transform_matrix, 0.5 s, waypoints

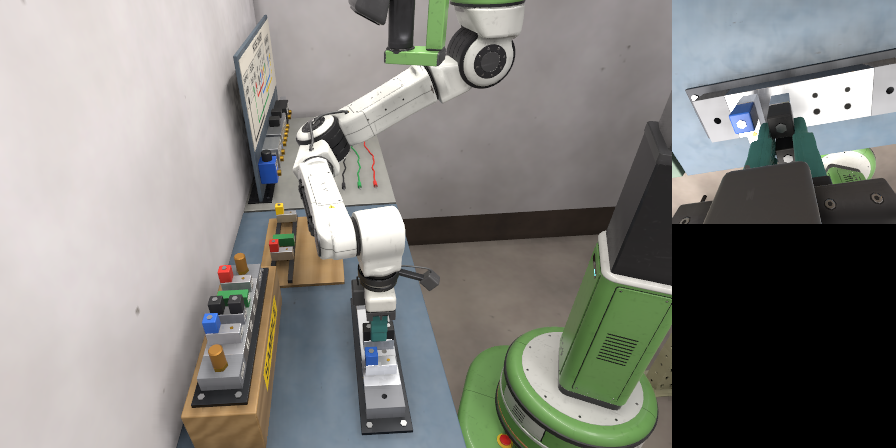R 391 449 969, 0 0 -100, 44 -90 0, 22. Base. Camera 212 954 1576, 37 -74 -56, -91 -42 -5
matrix: 0.897 0.442 0.004 0.391 0.442 -0.897 -0.003 0.449 0.003 0.004 -1.000 0.969; gripper: 0.022
base: 0.000 0.000 0.000

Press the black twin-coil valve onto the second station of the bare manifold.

matrix: 0.897 0.441 0.005 0.390 0.441 -0.897 -0.001 0.447 0.004 0.003 -1.000 0.962; gripper: 0.000
